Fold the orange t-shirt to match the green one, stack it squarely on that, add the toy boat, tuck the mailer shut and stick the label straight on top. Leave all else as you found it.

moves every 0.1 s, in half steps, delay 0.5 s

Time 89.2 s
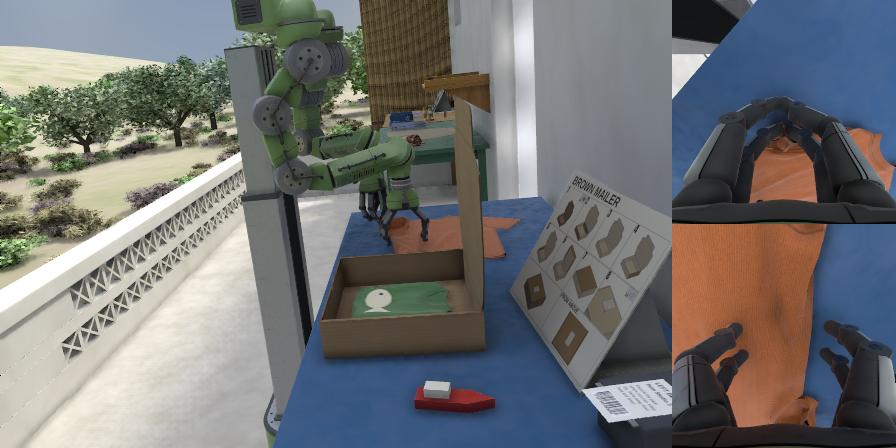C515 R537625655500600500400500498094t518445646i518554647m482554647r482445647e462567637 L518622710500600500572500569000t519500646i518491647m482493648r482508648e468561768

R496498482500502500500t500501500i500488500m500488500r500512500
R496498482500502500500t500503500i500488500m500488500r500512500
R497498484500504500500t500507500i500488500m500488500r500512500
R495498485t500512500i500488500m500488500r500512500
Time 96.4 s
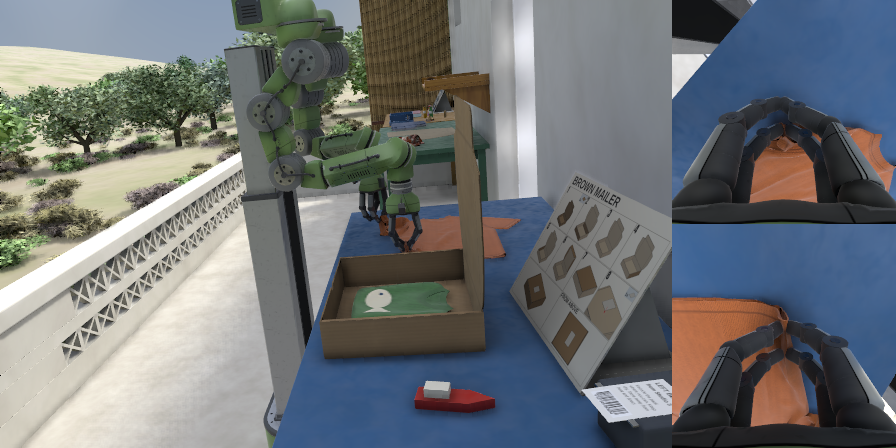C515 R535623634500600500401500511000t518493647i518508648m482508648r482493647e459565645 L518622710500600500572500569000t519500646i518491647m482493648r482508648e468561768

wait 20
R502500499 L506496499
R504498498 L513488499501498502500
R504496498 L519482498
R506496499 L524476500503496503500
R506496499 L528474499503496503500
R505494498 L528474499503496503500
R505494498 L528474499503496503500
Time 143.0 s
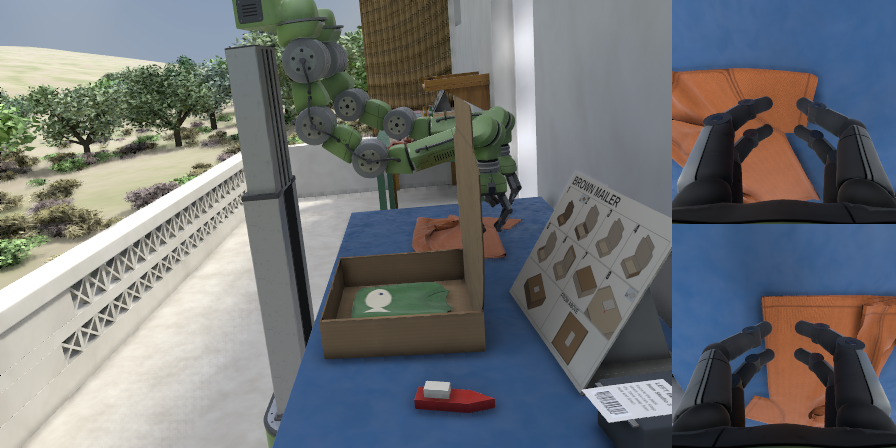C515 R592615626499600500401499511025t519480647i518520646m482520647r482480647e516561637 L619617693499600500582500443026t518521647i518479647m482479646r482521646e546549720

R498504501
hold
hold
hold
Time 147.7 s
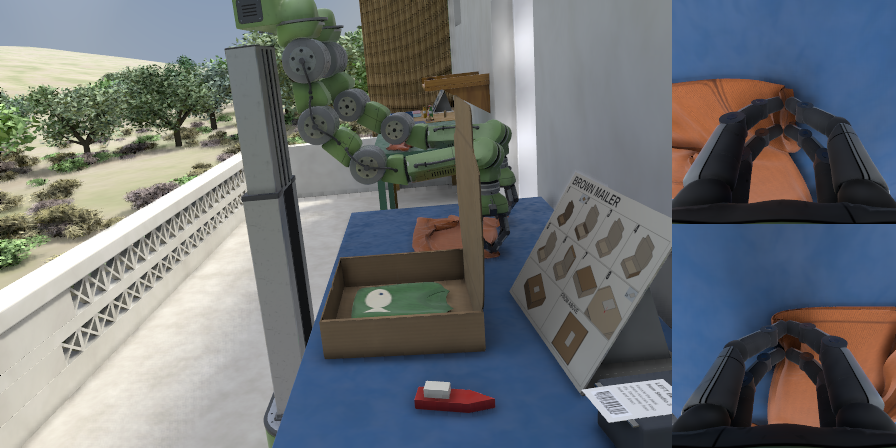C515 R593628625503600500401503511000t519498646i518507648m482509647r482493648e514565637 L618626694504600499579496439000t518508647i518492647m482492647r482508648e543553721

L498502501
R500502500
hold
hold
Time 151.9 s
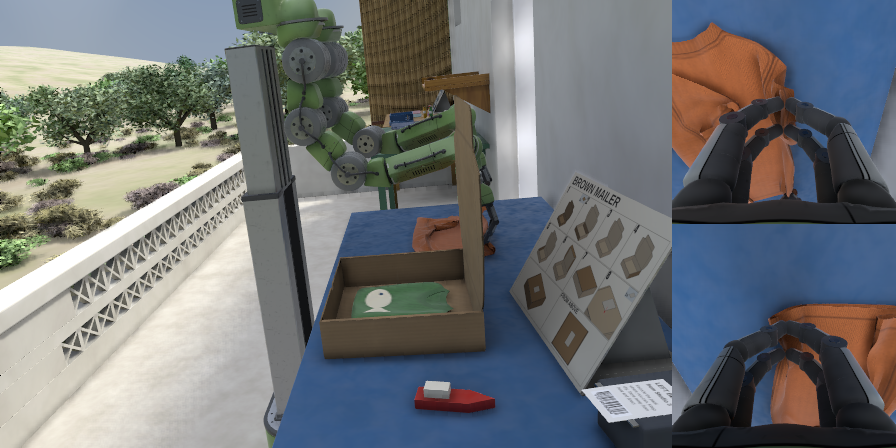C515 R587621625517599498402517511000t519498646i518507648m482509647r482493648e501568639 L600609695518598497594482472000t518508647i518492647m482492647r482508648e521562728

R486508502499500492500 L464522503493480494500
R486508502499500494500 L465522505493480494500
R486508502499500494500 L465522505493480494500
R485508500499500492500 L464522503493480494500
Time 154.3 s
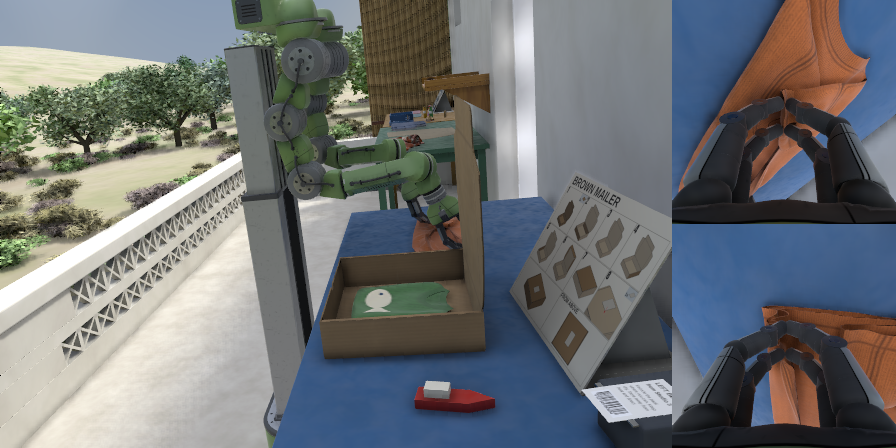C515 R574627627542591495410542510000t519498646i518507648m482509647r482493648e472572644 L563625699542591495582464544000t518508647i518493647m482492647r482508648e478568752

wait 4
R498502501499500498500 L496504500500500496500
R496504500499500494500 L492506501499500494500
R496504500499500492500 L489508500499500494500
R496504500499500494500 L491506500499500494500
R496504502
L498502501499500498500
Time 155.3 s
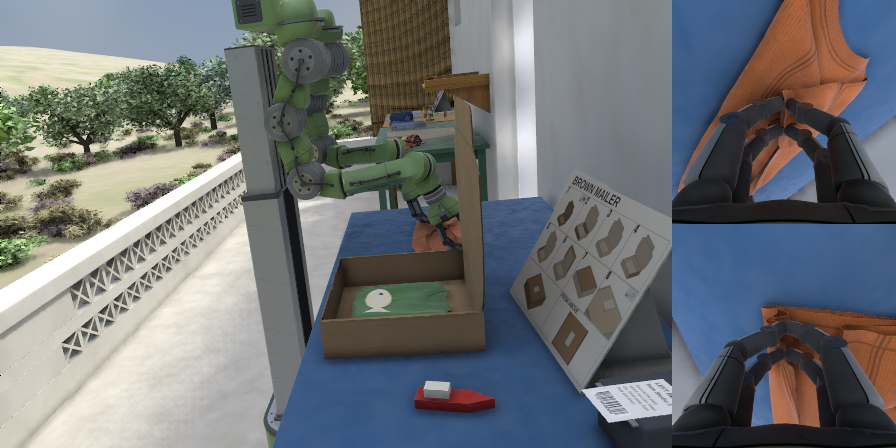C515 R573626627542591495410542510000t519498646i518507648m482509647r482493648e471572644 L563625699542591495582464544000t518508647i518493647m482492647r482508648e478568752

hold
hold
hold
R497502499t499521486i500465476m500464477r500536475 L497504499t501476485i500534477m500535476r500464475
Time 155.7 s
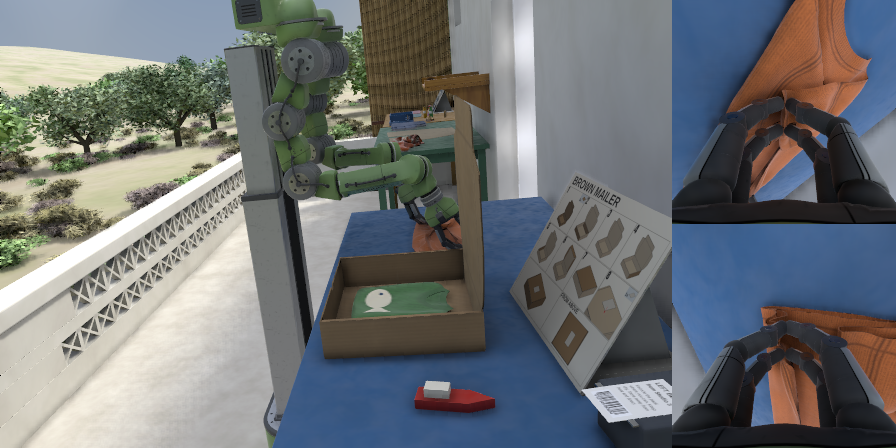C515 R573627627546589495412546510000t519498646i518507648m482509647r482493648e469572644 L562626699546589495580461544000t518508647i518493647m482492647r482508648e477567755

R496502500t499505494i500484489m500483490r500517489 Lt501491494i500515491m500516490r500483490
Rt500487500i500507498m500505498r500493498 L497504499t501508499i500493499m500494498r500506498
Rt500482501i500514500m500512500r500486499 Lt501512500i500486500m500487500r500513499
Rm500515501r500484500 Lt500514501i500483501m500485501r500516500
Rm500511501r500489501 Lt500508501i500489501m500489501r500512501
Rm500504500r500496500 Lt500502500i500496500m500496500r500504500
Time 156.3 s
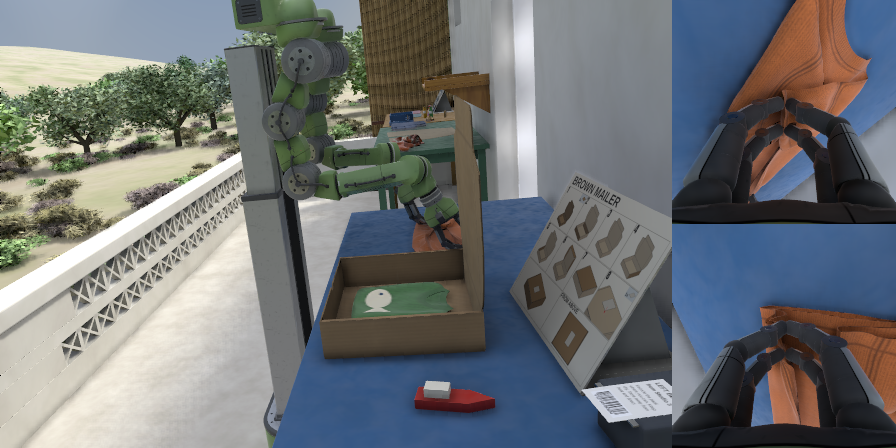C515 R573627627546589495412546510000t519498646i518507648m482509647r482493648e468572644 L561626699547588495580460544000t518508647i518493647m482492647r482508648e476567755

Ri500502500
Rr500501500 Lm500501500
Lt500496499i500505499m500507499r500494499
Lt500492498i500510497m500512497r500489497
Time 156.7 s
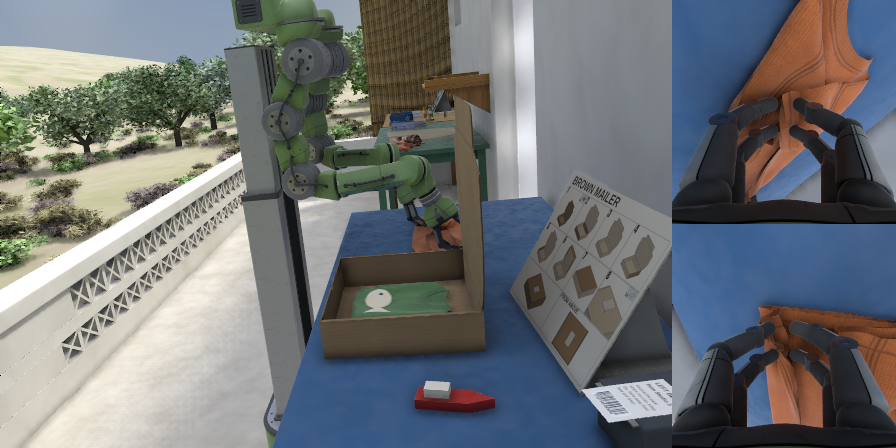C515 R572627627546589495412546510019t518481647i518517646m482517646r482482646e468572644 L561627699547588495580460544021t518519646i518483646m482483646r482517646e476567755

Lt500491497i500512496m500512496r500488496
Lt500495499i500506499m500506498r500494499
R496498500 L495498498t500499501i500500501m500500501r500500501
R487494501501500502500 L487492495502502504500t500502501i500497502m500497502r500503502
R477488503501500506500 L479486492503504507500
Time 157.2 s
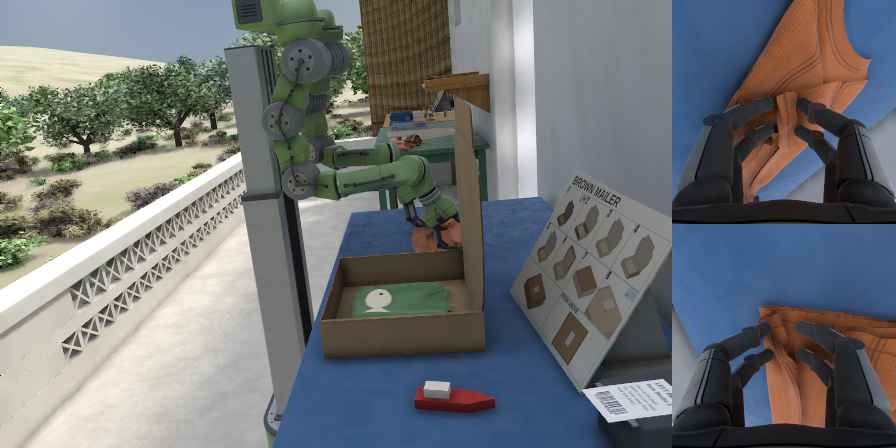C515 R572627627546589495412546510026t518479647i518521647m482522647r482479646e468572644 L561627699546588495580460544022t518520646i518482646m482482646r482519646e476567755

R471484504500500511500 L473480488502504510500t500504501i500494502m500494502r500505502
R475476502502500514500 L483472490504508514500t500506502i500491502m500491502r500508502e510502489
R482470504501500517500 L499466498507516516500e515504474
R489464505502500519500 L512462503509520520500e521504464
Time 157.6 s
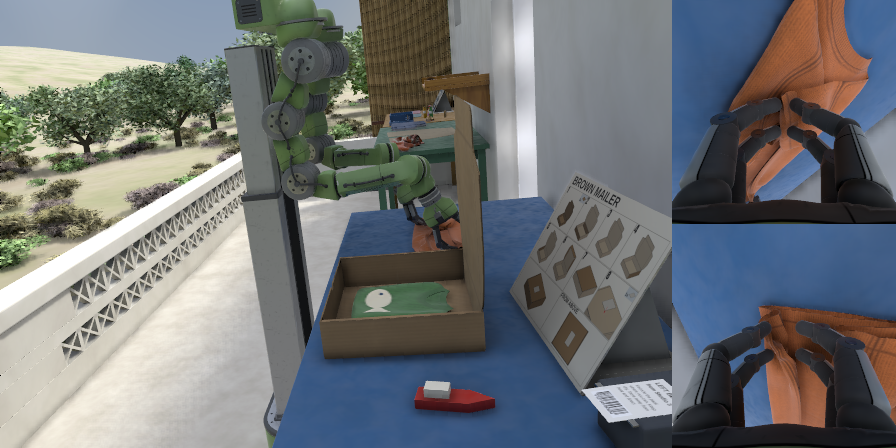C515 R572626627546589495412546510026t518479647i518521647m482522647r482479646e467572644 L560626699546588495581461544008t518513645i518489644m482489644r482512644e476567756

R493464503503500521500e536498493 L516462506509520520500m500498500
R493464503503500521500 L516460506509520520500
R491464504502500519500 L516460506509520520500
R492462506502500519500 L518460507508520518500
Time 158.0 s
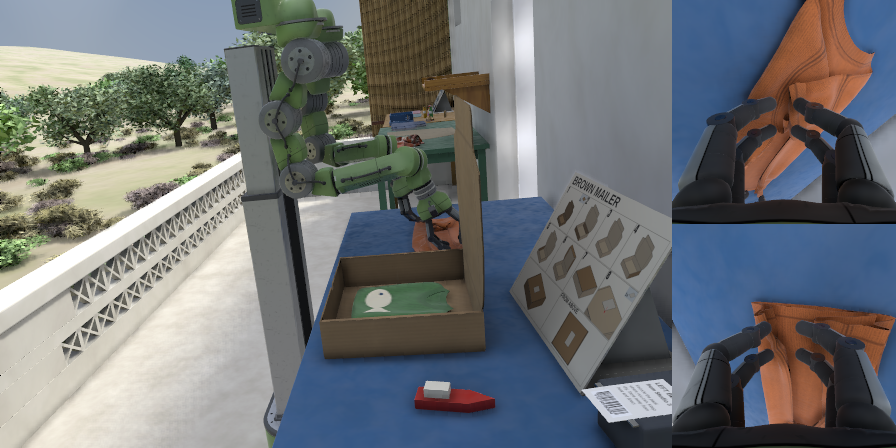C515 R566622628539592496408539510026t518479647i518521647m482522647r482479646e466571645 L556621697539592495586466539020t518519646i518482646m482482647r482518646e478567755

R494462505502500519500 L521464508508522518500
R497462503502500519500 L525466506505522517500
R502462504502500519500 L527468508505522515500
R504462505501500517500 L528468509504522514500
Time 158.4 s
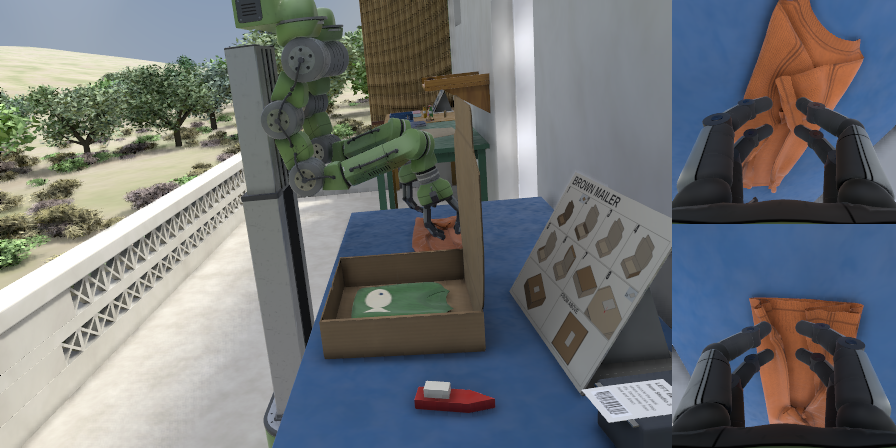C515 R564614629526597497404526511026t518479647i518521647m482522647r482479646e473570643 L559612698524597496595477523025t518520647i518479647m482479647r482521647e483567748

R502462505503500516500 L528468509504522514500
R500468504502500514500 L523474507503518512500
R501476502500500511500 L518480505502514510500
R499488503501500506500 L510490502502508505500
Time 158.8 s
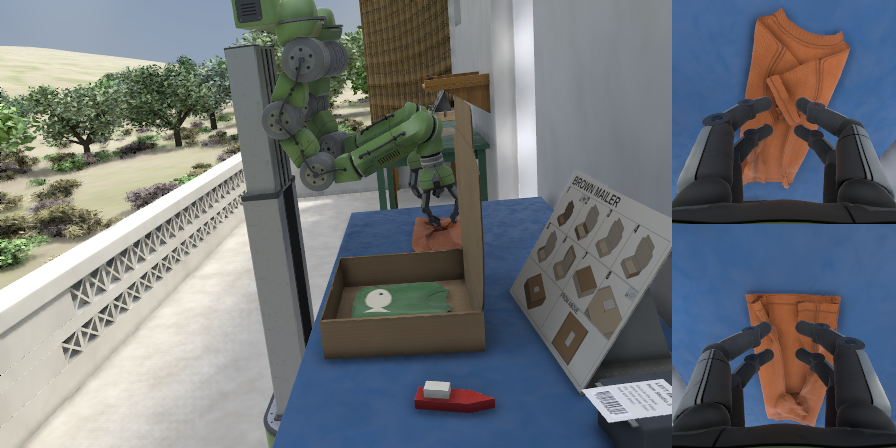C515 R562606630513599498401513511026t518479647i518521647m482522647r482479646e481567642 L563604699511599498599489507025t518520647i518479647m482479647r482521647e492565740

R498496501 L503496501501504502500
hold
hold
R498506501t500499500i500501500r500499500 L499506503e496494502
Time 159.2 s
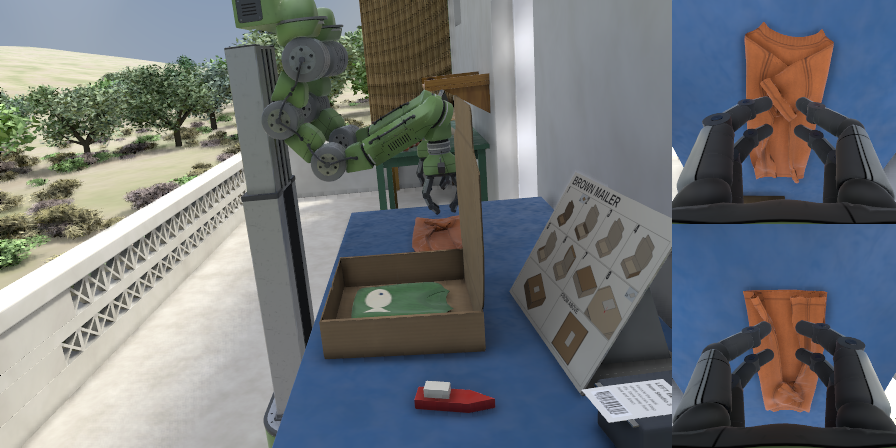C515 R563598631502600500401502511026t518479647i518521647m482522647r482479646e489561641 L569598701502600499600498492025t518520647i518479647m482479647r482521647e502560735

R498510501t500494500i500507500m500506500r500493500e496496500 L500510504t500506500i500494500m500494500r500506500e495492502
R500516500t500488500i500512500m500512500r500488500e494498501 L501516506t500512500i500489500m500489500r500511500e495500504
R498520501t500484500i500516500m500516500r500484500e494504501 L500520509t500516500i500484500m500484500r500516500e494506505
R498522501t500483500i500518500m500518500r500482500e496508500 L500522511t500518500i500482500m500482500r500518500e494510505
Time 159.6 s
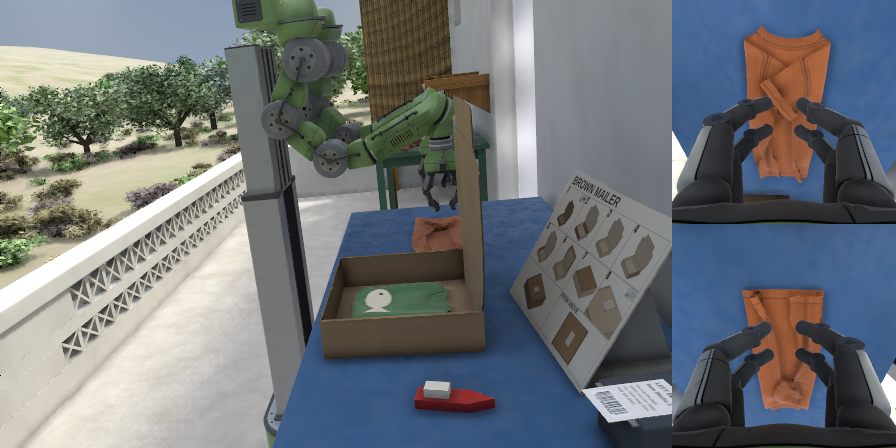C515 R563597631500600500401500511026t518479647i518521647m482522647r482479646e491559641 L569597701500600500599500489025t518520647i518479647m482479647r482521647e504558734

R498520501t500482500i500519500m500519500r500481500 L500520511t500518500i500481500m500481500r500519500e495508504
R497520499t500482500i500519500m500519500r500481500 L500522511t500518500i500481500m500481500r500519500
R498520501t500482500i500519500m500519500r500481500 L500520509t500517499i500481499m500481499r500519499
R500520500t500485500i500518500m500518500r500481500 L501520508t500515499i500483499m500484499r500517499
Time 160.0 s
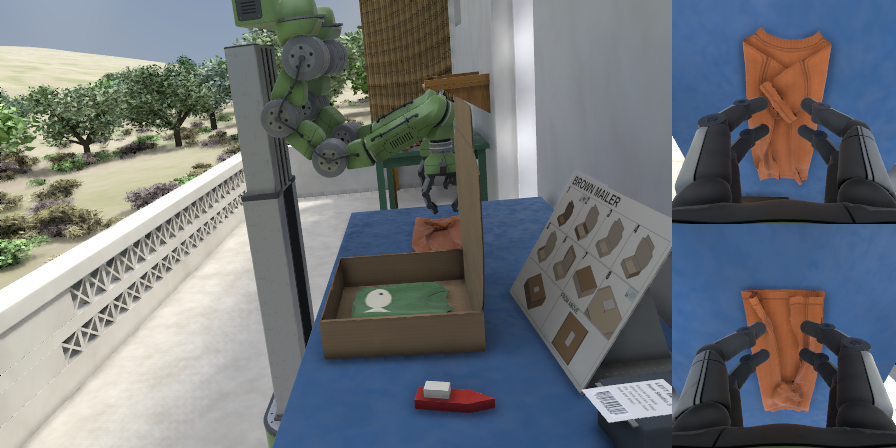C515 R563599631500600500401500511043t518470647i518529647m482529647r482471647e490558641 L570599702500600500599500489040t518529647i518472647m482472647r482528647e503557735

R500522500t500488499i500513499m500513499 L500522511
R500522500t500492499 L500522511t500505500i500495500
R497522499 L500520511t500502500m500498500
R497520499t500499500m500501500 L501520508
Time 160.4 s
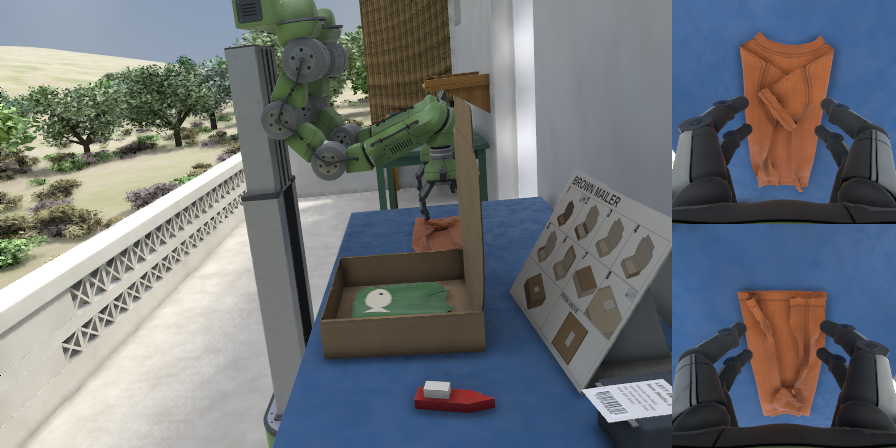C515 R562603631500600500401500511088t518448647i518551647m482551647r482449647e489560641 L570603705500600500599500489086t518551647i518450647m482450647r482550647e502559735

R498520501 L501520508
R498522501 L500522509
R500520500 L500522511
R499520498 L500522511
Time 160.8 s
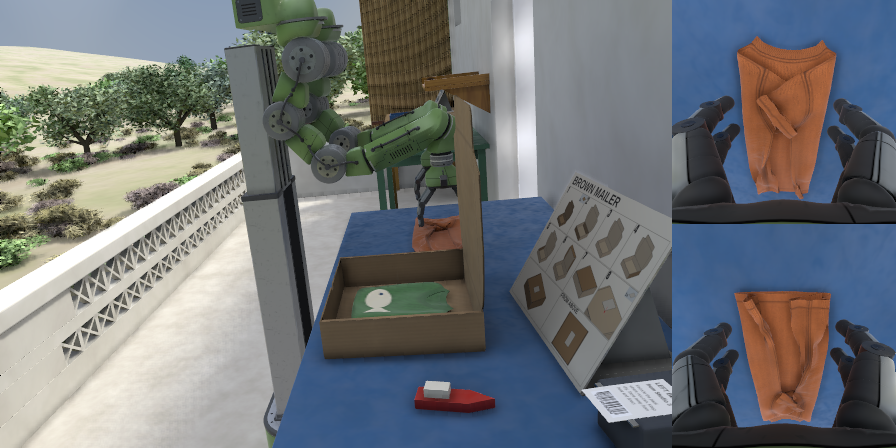C515 R563607631500600500401500511118t518433646i518566647m482566646r482433647e489562641 L570607707500600500599500489111t518564647i518436646m482437646r482564646e501561736

R498520501 L500520511
R498522501 L500522509
R498522501 L500520509
R497522499 L500522509
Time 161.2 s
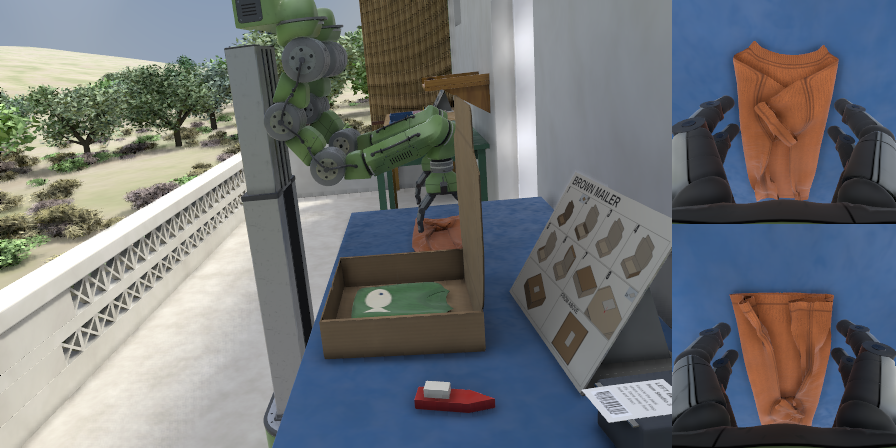C515 R562612631500600500401500511118t518433647i518567646m482567646r482433647e488564641 L571612708500600500599500489112t518564646i518436646m482436646r482564646e501563737

R500520500 L502520510
R500520500 L502520510
R498520501 L500522511
R497522499 L500522509
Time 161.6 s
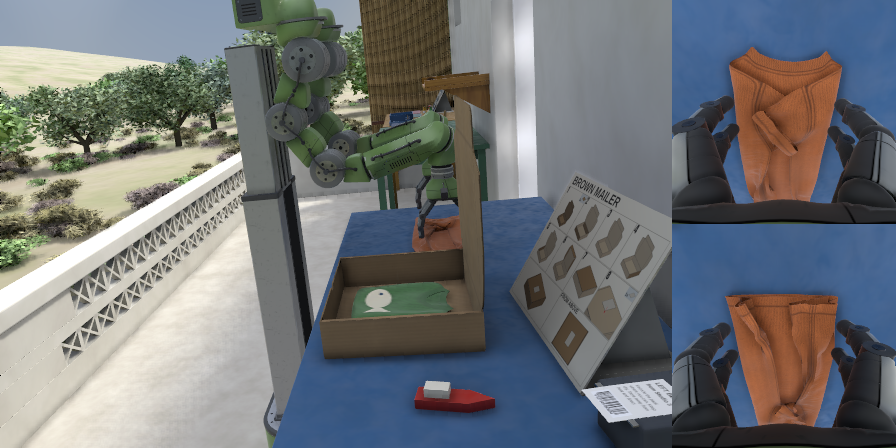C515 R562616630500600500401500511118t518433647i518567646m482567647r482433647e488565641 L571616711500600500599500489112t518564646i518436646m482436646r482564646e500564737

R497520499 L500522509
R498520501 L500520509
R500520500 L500520509
R500518500 L501516508
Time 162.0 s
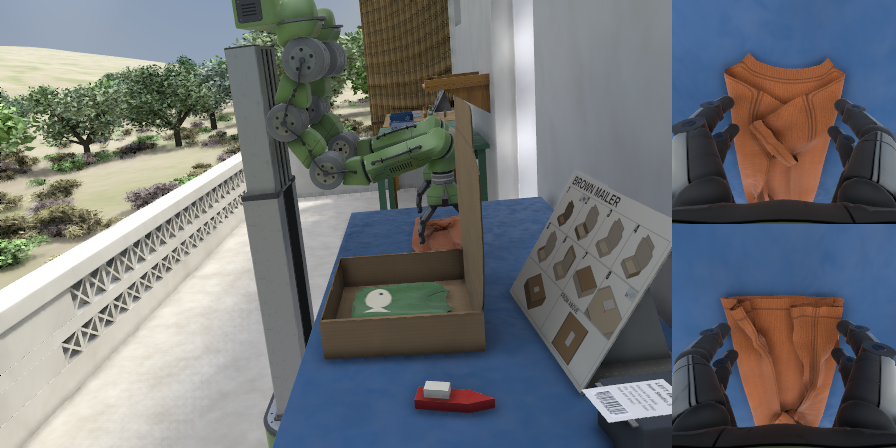C515 R563620630500600500401500511118t518433647i518567646m482567647r482433647e487567641 L572620713500600500599500489112t518564646i518436646m482436646r482564646e499565738

R497514499 L501512506
L499508503
hold
R498502501
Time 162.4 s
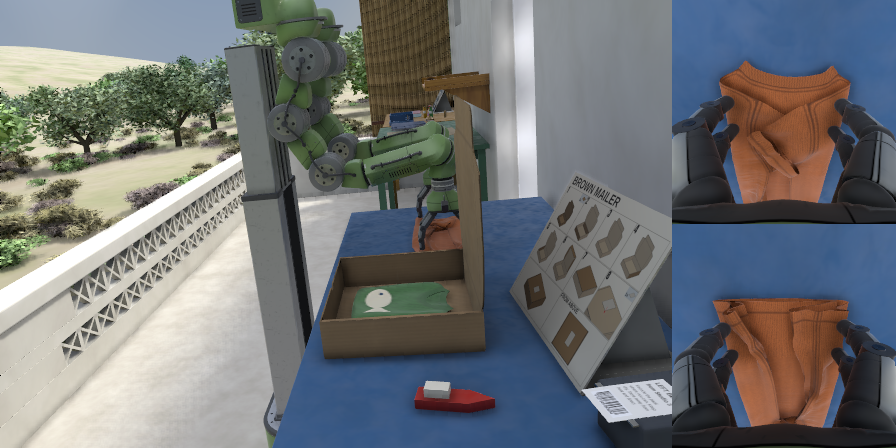C515 R562624630500600500401500511118t518433647i518567646m482567647r482433647e487568641 L572624714500600500599500489112t518564646i518436646m482436646r482564646e499567738

hold
hold
R500506500 L498506501
R500510500 L498510501
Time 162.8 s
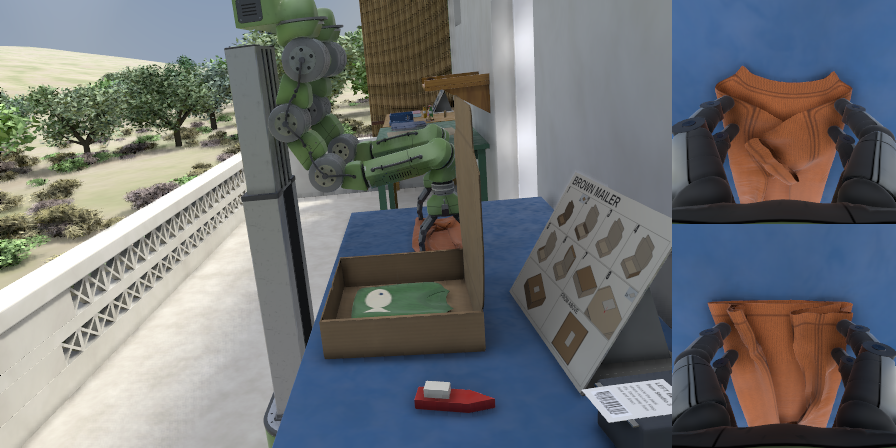C515 R562626630500600500401500511118t518433647i518567646m482567647r482433647e486568641 L572626715500600500599500489112t518564646i518436646m482436646r482564646e499567738

R498514501 L500514500
R498514501 L500514500
hold
hold
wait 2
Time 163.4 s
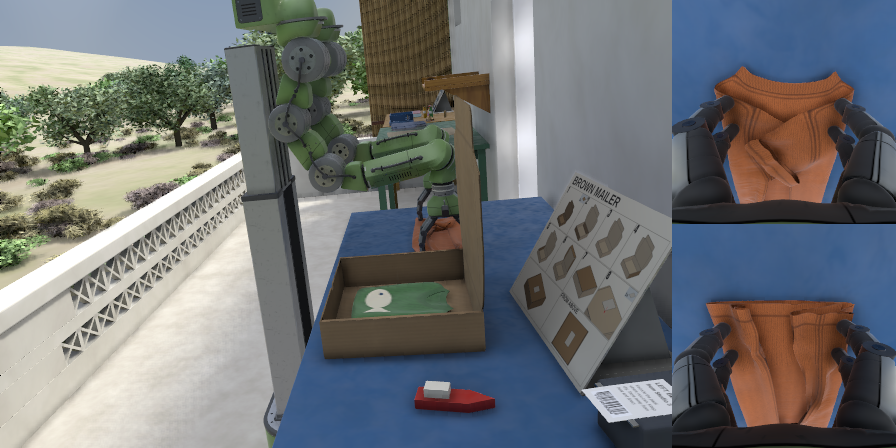C515 R562627630500600500401500511118t518433647i518567646m482567647r482433647e486568641 L572627716500600500599500489112t518564646i518436646m482436646r482564646e498567738

R500504500 L498504501
R500506500 L498506501
R498508501 L500508500
L500506500
hold
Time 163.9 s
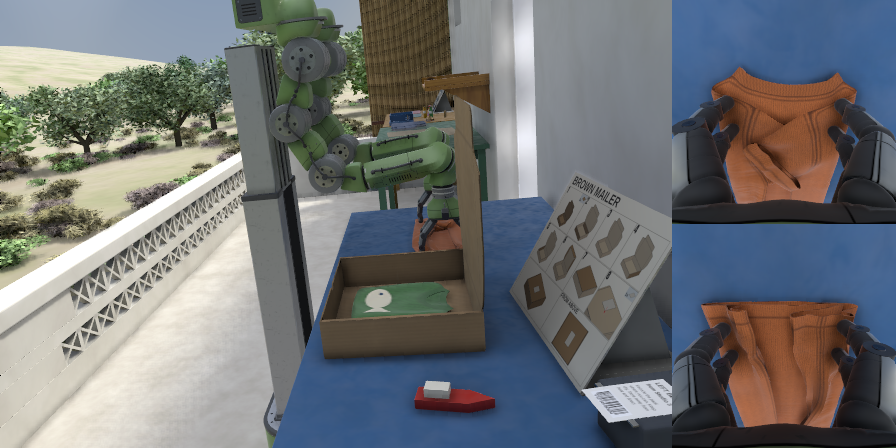C515 R562629630500600500401500511119t518433647i518567646m482567647r482433647e486569641 L572629716500600500599500489112t518564646i518436646m482436646r482564646e499568738

R500504500 L498504501
Ri500499501
Lr500499500
Ri500498501
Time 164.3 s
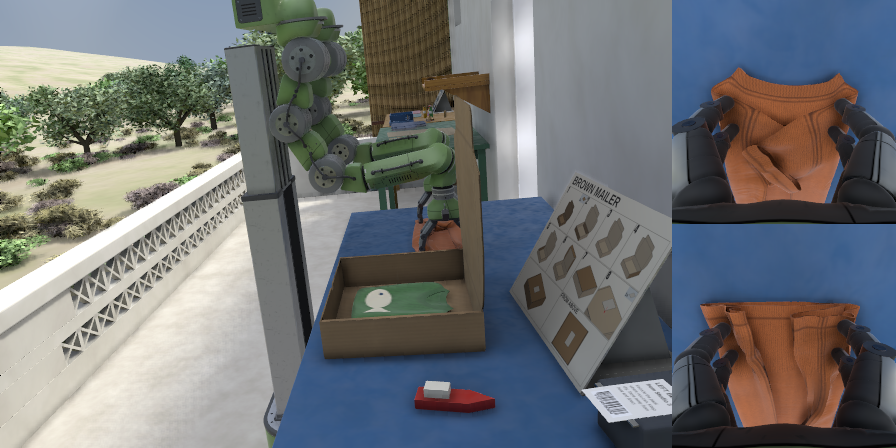C515 R562629630500600500401500511119t518433647i518568646m482567646r482433647e486569641 L572630716500600500599500489112t518564646i518436646m482436646r482564646e499568738

hold
Rr500500499
Lt500499500
Ri500497500 Lr500500501
R504504500500496500500 L496504500500496500500
R509504500500492500500 L490504502500492500500m500500501
R516504502500488500500 L482504504500488500500i500500501
R523502503500486500500r500500501 L476504504500486500500
R530502504499482498500t500501500 L471506504500482500500r500498500
R533504505499480498500i500499501 L469506505500480500500
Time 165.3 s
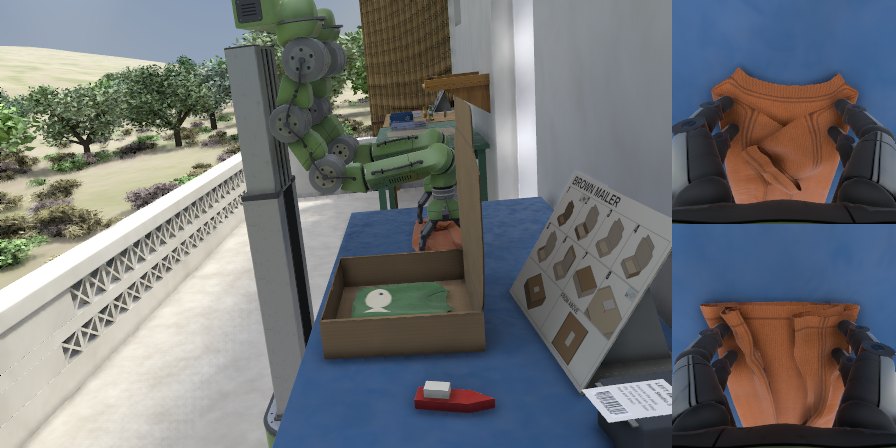C515 R562630630500600500401500511119t518433647i518567647m482567646r482433646e486569641 L572630716500600500599500489112t518564646i518436646m482436646r482564646e499568738

R534502507500478500500 L469506503500478500500
R534502507500478500500 L469504503500478500500i500500499m500499499
R533504510502478499500m500499501 L468506501500478500500
R533504510502478499500m500499500 L467506499500478500500i500499499
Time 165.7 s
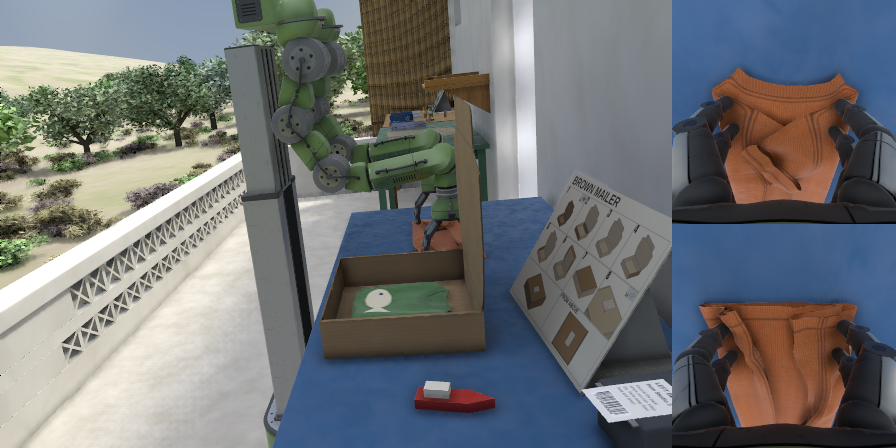C515 R566630631499600500400499503118t518433647i518567646m482567646r482433646e490569641 L569629716500600500600500497112t518564646i518436647m482436647r482565647e496568739

R534504511500478500500t500499500 L469504499500478500500
R532502512499480498500m500499500 L471504498500478500500
R530502513499480498500 L472504497500480500500
R527504512500482500500 L474504496501482502500
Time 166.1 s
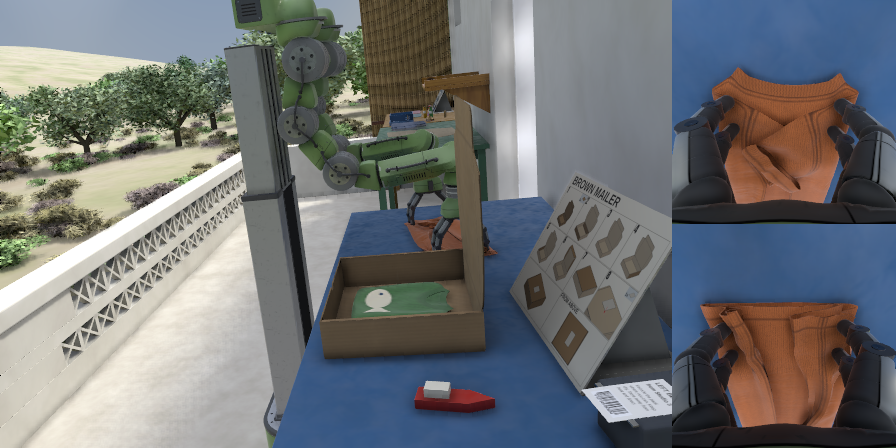C515 R573630632499600500401499488118t518434647i518567647m482567646r482433647e497568640 L563629717500600499599500512111t518564646i518436647m482436647r482564647e490567741

R523504512500484500500r500499499 L476504495501484502500
R520502511500488500500 L481506496500486500500
R511502506502492499500 L488504497
R503504503i500498501 L493504499
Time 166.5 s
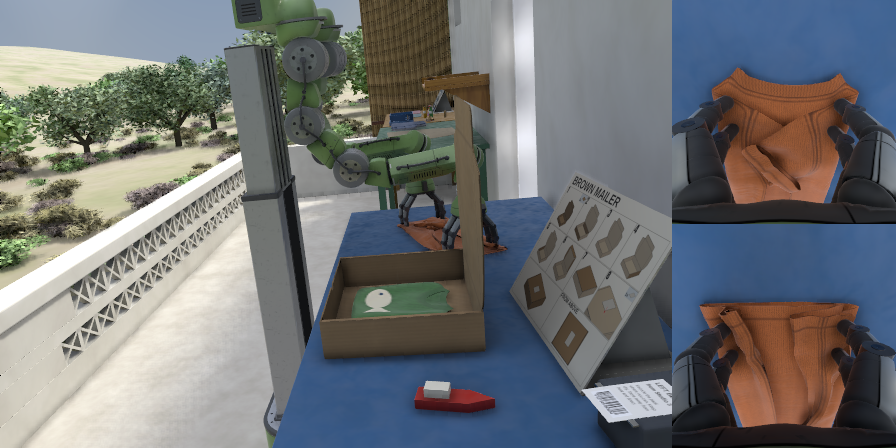C515 R580630634500600500404500473118t518433647i518567647m482567646r482433647e503566640 L557630716501600499596500527112t518564646i518436646m482436646r482564647e484566743

Li500500501
hold
Ri500497500
R503504503499496498500t500501500 L495504498500496500500
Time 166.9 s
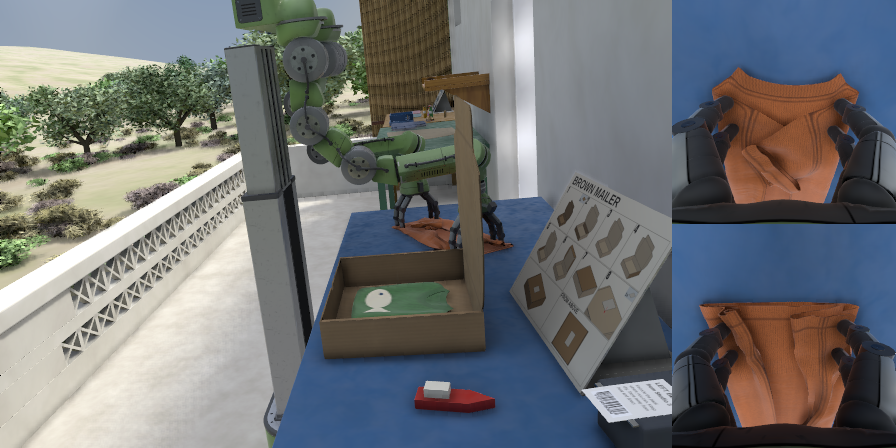C515 R585630636499600500408499462119t518433647i518567647m482567646r482433646e509565640 L553630715500600500592500539112t518564646i518436646m482436646r482564647e481565745

R512504508499492498500r500501500 L488504497500490500500
R521502513500486500500 L480504494500486500500
R528502518500482500500r500500501 L476506491500482500500
R529504520500478500500r500500501 L474506490500478500500
R529502522502478499500 L473504488500478500500i500500499m500500501
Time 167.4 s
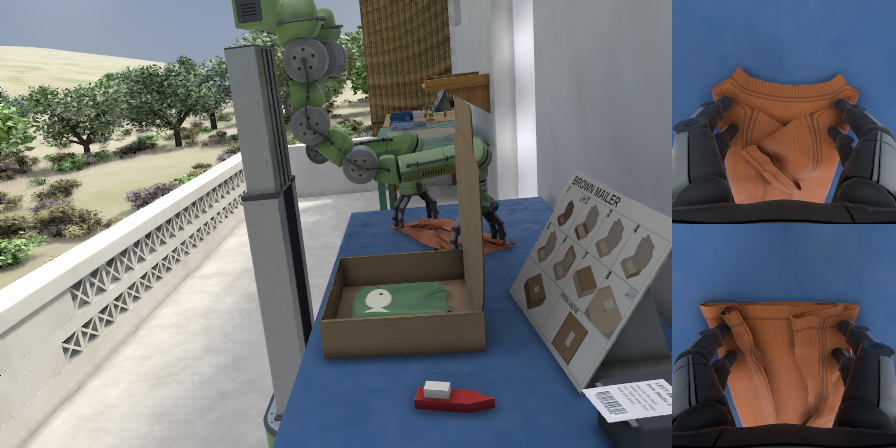C515 R586630637500600500408500460118t518433647i518567647m482567646r482432646e509565640 L552630715500600500592500540112t518564646i518436647m482436646r482564647e481565745

R528502523502478499500t500499500i500499501 L472504486500478500500
R526504524500478500500 L474506485500478500500i500500499
R527504525499478498500 L476506485500478500500m500501500
R527504527499480498500 L477504482500478500500
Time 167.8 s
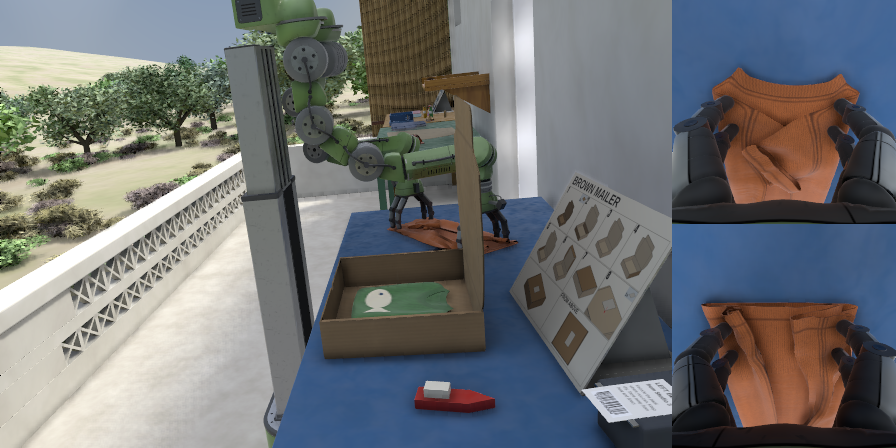C515 R590630640500600500413499450117t518434647i518566646m482567646r482433647e513564641 L548630714500600500587500550112t518564646i518436647m482436646r482564647e479565746

R525504526500480500500r500499500 L477504482501478502500r500499500
R523504527500478500500 L478504481501478502500
R521504528502478499500m500499501 L480506480500478500500r500500499
R522504530502478499500 L479504478500478500500i500500501m500499499r500499500
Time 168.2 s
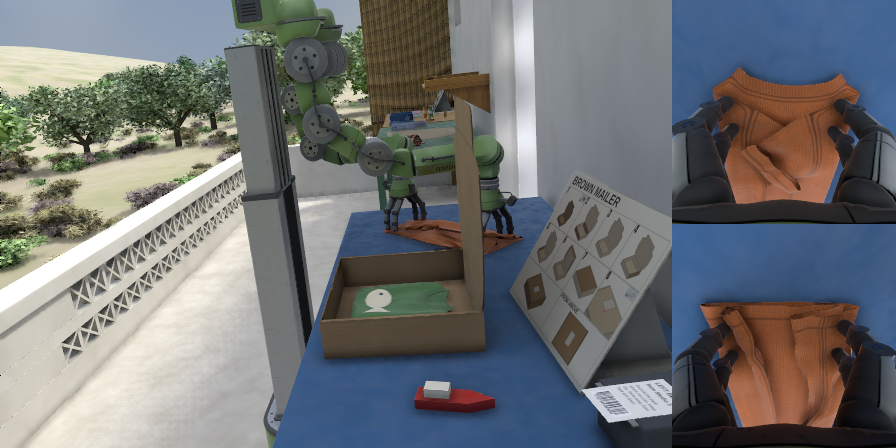C515 R597630644499600500423499436118t518433647i518567647m482567646r482433647e519561642 L543630711501600500577500563111t518564646i518436646m482436647r482564647e476563749

R521504532500478500500 L479504478500478500500r500500501
R521504532500478500500r500500499 L481506478500478500500r500500501
R518504531500478500500 L483504477500478500500m500499500
R518504531502478499500 L485504476500478500500
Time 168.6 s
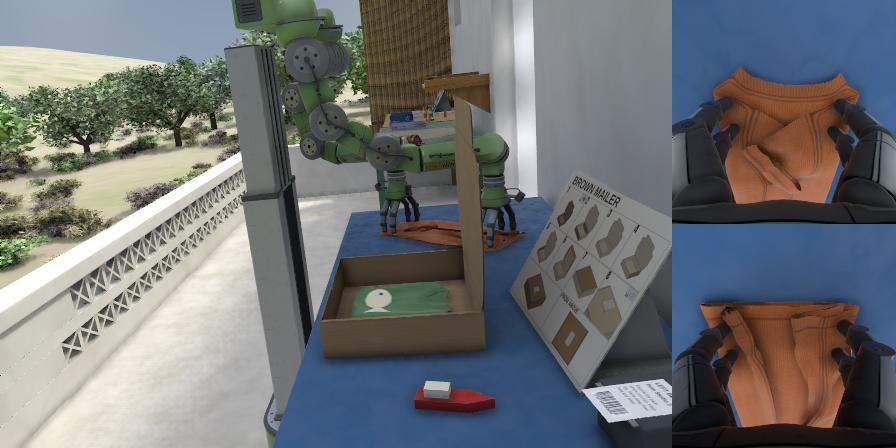C515 R602630650500600499434499425118t518433647i518567647m482567646r482433647e525559645 L538630707500600500566500575111t518564646i518436646m482437647r482564646e476562752

R516504532502478499500 L487504475500478500500r500498500
R515504535500478500500 L487504475500478500500
R515504535499480498500i500497500 L489504474500478500500
R514502536502480499500m500498499 L490504474498478501500
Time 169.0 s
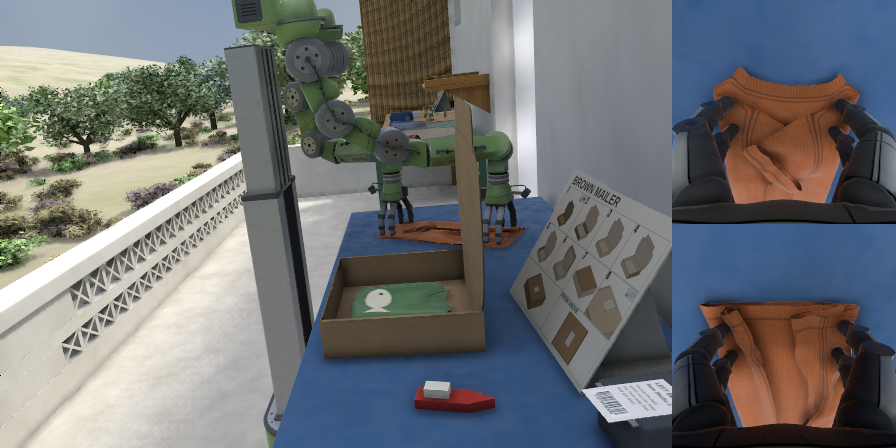C515 R607630657499600500447499416119t518433647i518567647m482567647r482433647e531556647 L534630703500600500554500584111t518564646i518436647m482436646r482565647e477561754

R511504535502478499500 L490504474500478500500
R511504535502478499500 L490504474500478500500
R509502535500478500500r500500501 L492504473500478500500
R507502536500478500500i500498501 L494504472500478500500
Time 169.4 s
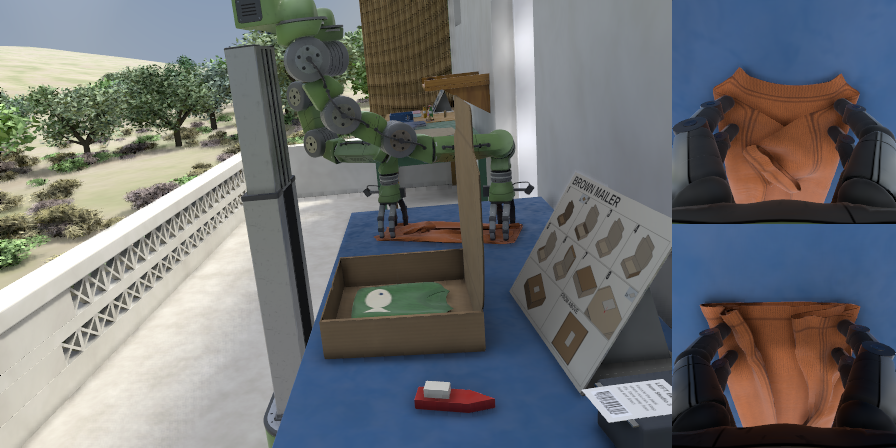C515 R610630663499600499459499409119t518433647i518568647m482567647r482433646e536552651 L532630698501600500541500591111t518564646i518436647m482436646r482564647e479561754

R506502534502482499500t500500501m500500501 L497504473500480500500i500500499
R505504526502484499500i500499501m500501501 L497504479501484502500
R502504514 L499504487
R499504507500496500500 L499504494500496500500i500499500m500500501
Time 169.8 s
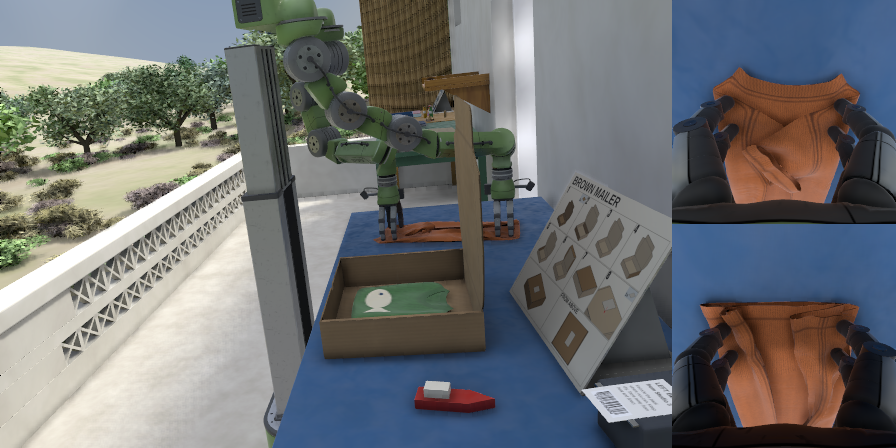C515 R613630671500600500476500403118t518433647i518566646m482566646r482433646e540549654 L530630692501600500524500597111t518564646i518436647m482436646r482564646e482561753

Rt500500499 L499504498
hold
hold
R499490498 L500492500t500501501r500499501
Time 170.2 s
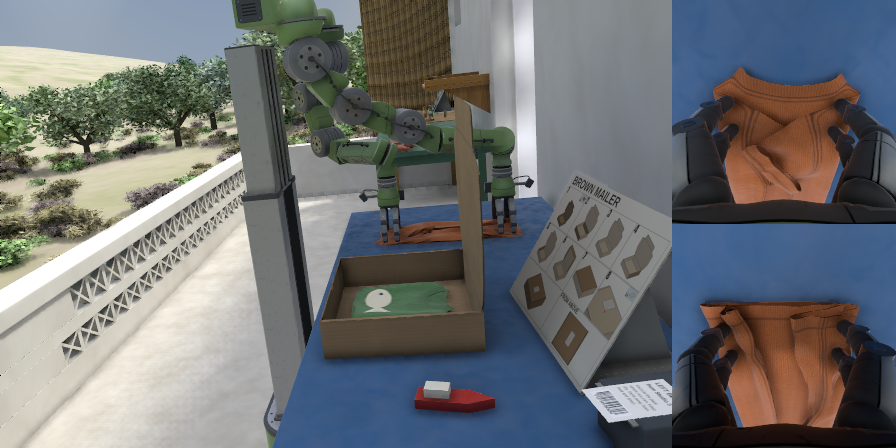C515 R615630677500600500488500401118t518433647i518567647m482567647r482433647e543545658 L529630687500600500512500599111t518564646i518436646m482436646r482564646e485561750

R499476498m500499500r500499499 L500476500
R499458498 L500458500
R497446499i500501500r500500499 L498448501t500499500
R497450499 L497452499t500499499m500500499r500501499
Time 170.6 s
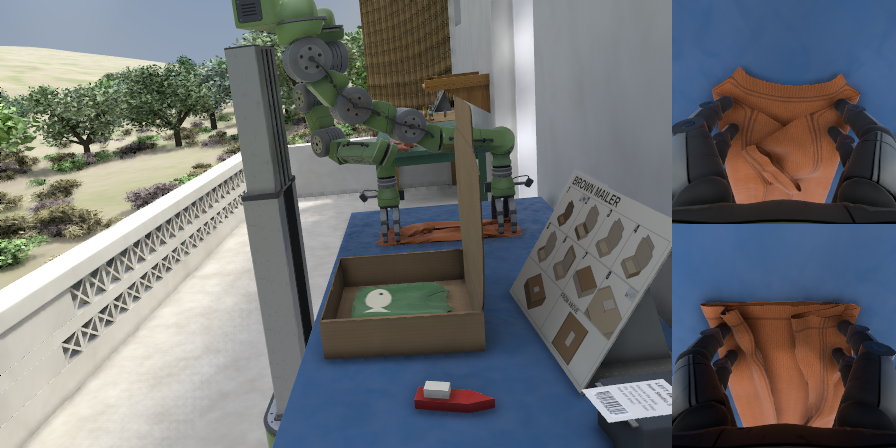C515 R615630678500600500489500401118t518433647i518567647m482568647r482433647e544544659 L529630687500600500511500599112t518564646i518436646m482436647r482564646e486561750

R498466501 L497468499e502494499
R500484500r500500501 L500484500e501500497
L500496500e500502500
hold
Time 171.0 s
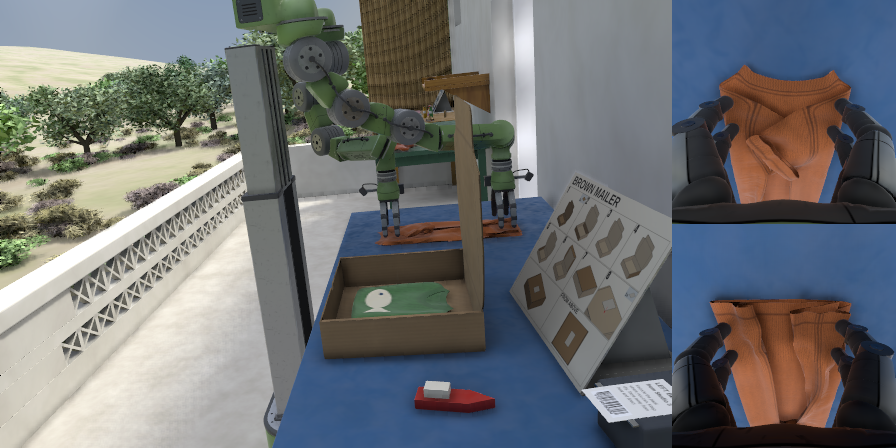C515 R615623678500600500489500401117t518433647i518566647m482567647r482433646e542545658 L529623687500600500511500599113t518565647i518435646m482436647r482563647e485560750

hold
R499498492500514500500t500503500i500499500m500498500r500502500 L514496511500514500500t500497500i500504500m500504500r500496500
R498496486500526500500t500509500i500493500m500492500r500508500 L532492523500526500500t500492500i500509500m500509500r500491500
R499494483500530500500t500512500i500489500m500488500r500511500 L540490526500530500500t500489500i500513500m500513500r500487500
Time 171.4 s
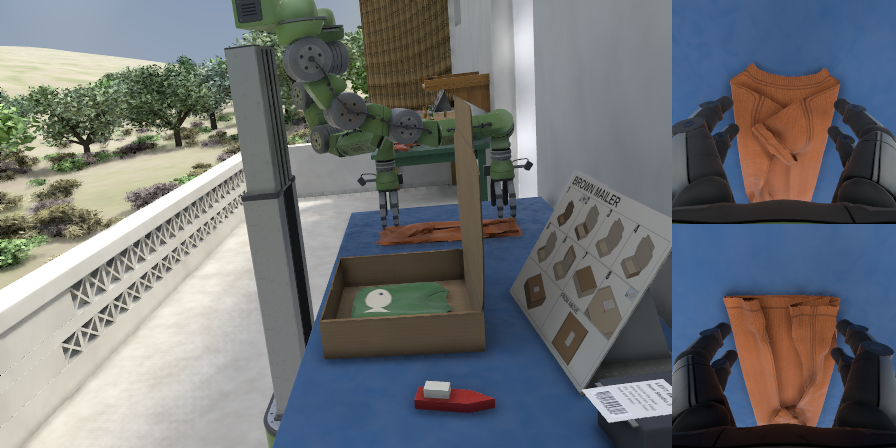C515 R615617678500600500489500401118t518433647i518567647m482567647r482433646e541544658 L529617687500600500511500599112t518564646i518435646m482436646r482564646e485558750

R498496481500532500500i500490500m500489500r500511500 L541490528500532500500t500491500i500513500m500513500r500487500
R498496481499532498500t500506500i500490500m500489500r500511500 L541490528500532500500t500494500i500513500m500513500r500487500
R499496483500532500500t500504500i500490500m500489500r500511500 L540490526502532499500t500496500i500513500m500513500r500487500
R499494483500532500500t500505500i500490500m500489500r500511500 L540490526501532497500t500495500i500513500m500513500r500487500
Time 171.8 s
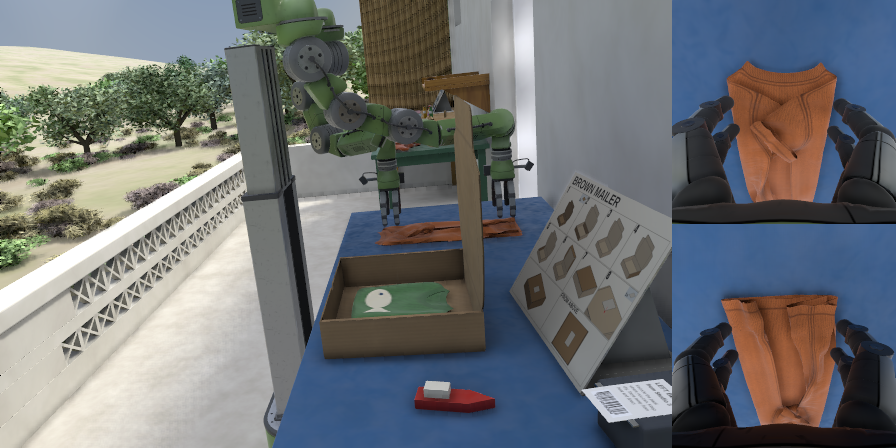C515 R615616677500600500483500402115t518435647i518566647m482565647r482434647e541544658 L532616689500600500517500599109t518562646i518437646m482438646r482562646e485558750

R499496483500530500500t500506500i500490500m500489500r500511500 L540492526501530497500t500493500i500513500m500512500r500488500
R498496481500530500500t500508500i500489500m500488500r500511500 L541490528502530499500t500491500i500512500m500512500r500488500
R496496482500532500500t500508500i500489500m500488500r500511500 L539490529500532500500t500490500i500512500m500512500r500488500
R499496483500532500500t500508500i500488500m500488500r500512500 L540490526500532500500t500489500i500510500m500506500r500490500
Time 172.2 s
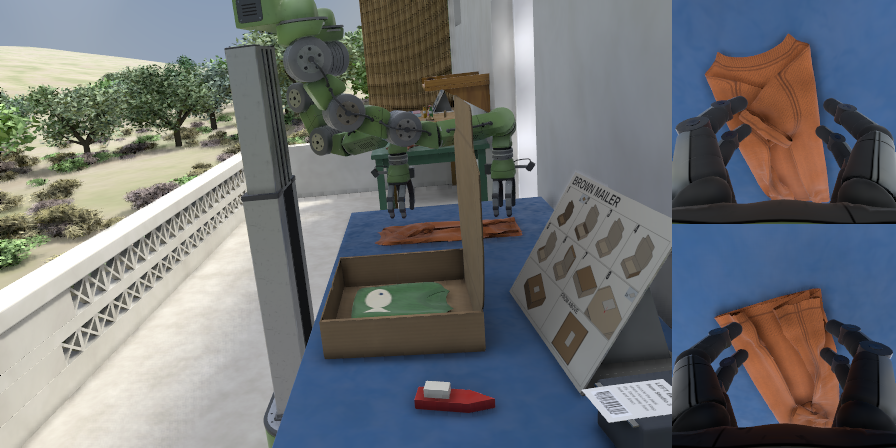C515 R615615673500600500460500408091t518446647i518553647m482551647r482448647e540546656 L541613694499600499539501592082t518551646i518453646m482454646r482546646e485559747

R500496485500530500500t500508500i500488500m500488500r500512500 L542492525501532497500t500488500i500504500m500505500r500495500
R499498487500532500500t500511500i500488500m500495500r500506500 L550496513501532497500t500488500i500503500m500504500r500497500
R500502489498532501500t500512500i500494500m500495500r500506500 L560502502502532499500t500498500i500504500r500496500
R500506489498532501500t500512500i500495500 L564506496502532499500t500491497i500518495m500518495r500483495
